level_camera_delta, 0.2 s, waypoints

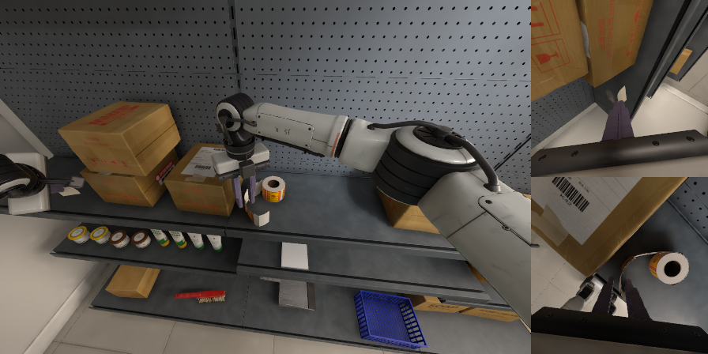R -58 392 345, -1 100 0, 89 0 46, 26. L -601 360 361, -56 64 53, 15 71 -69, 0. Base. Head 5 41. Camera 1371, 0 66 75, 100 0 0

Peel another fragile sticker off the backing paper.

R500500500 L475526518499501502500 E500500
